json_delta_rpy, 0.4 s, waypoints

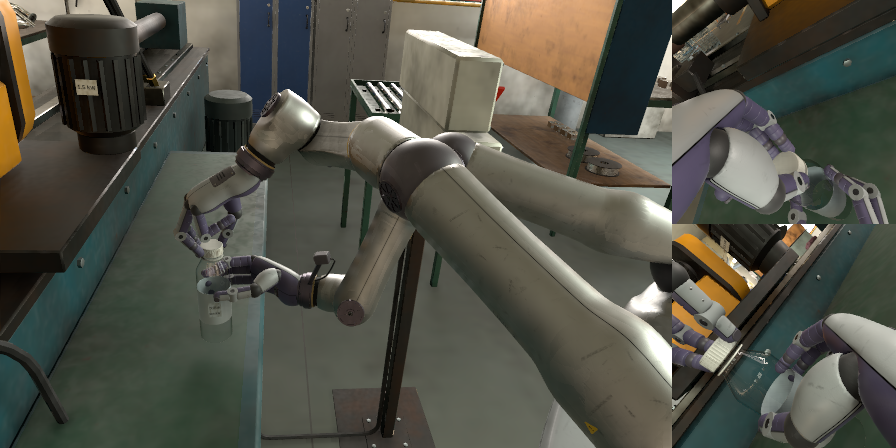R 703 38 107, 50 86 -6, 87 -50 2, 49, tips 18 18 137, 25 84 138, 5 84 138, -15 84 134. L 705 40 193, 5 -2 -100, -56 -83 -1, 25, tips 25 -34 136, 25 -74 137, 6 -75 138, -11 -28 71. Camera 155 605 629, 43 -78 -45, -86 -51 7

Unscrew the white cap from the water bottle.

{"right": {"position": {"x": 0.9, "y": -1.5, "z": -7.6}, "rotation": {"roll": -0.3, "pitch": 1.4, "yaw": -0.6}, "grip": 0.32, "thumb": {"thumb_x": 3.0, "thumb_y": 54.6, "thumb_z": -23.1}, "index": {"index_x": -2.9, "index_y": -33.2, "index_z": -10.4}, "middle": {"middle_x": 0.0, "middle_y": -17.2, "middle_z": -5.2}, "ring": {"ring_x": 1.0, "ring_y": -8.7, "ring_z": -1.5}}, "left": {"position": {"x": -1.0, "y": 0.8, "z": 1.8}, "rotation": {"roll": 0.1, "pitch": 0.3, "yaw": -0.1}, "grip": 0.11, "thumb": {"thumb_x": -2.1, "thumb_y": -6.3, "thumb_z": -1.8}, "index": {"index_x": 0.0, "index_y": 3.2, "index_z": -1.0}, "middle": {"middle_x": 0.0, "middle_y": 3.8, "middle_z": -1.1}, "ring": {"ring_x": 0.1, "ring_y": -0.3, "ring_z": 0.4}}}
